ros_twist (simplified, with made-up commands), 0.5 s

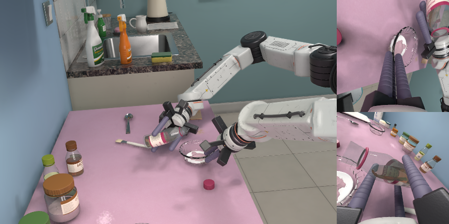R 625 -309 62, 71 68 -19, 33 -8 94, 63. L 501 -217 35, 25 -66 -71, 25 -66 71, 9. Camera 907 662 615, -28 -87 -40, -94 33 -6

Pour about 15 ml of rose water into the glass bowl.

right_twist: {linear: {x: 0.003, y: 0.004, z: -0.003}, angular: {x: -0.28, y: -0.32, z: 0.09}}
right_gripper: {position: 0.055}
left_twist: {linear: {x: 0.000, y: 0.000, z: 0.000}, angular: {x: 0.00, y: 0.00, z: 0.00}}
left_gripper: {position: 0.008}
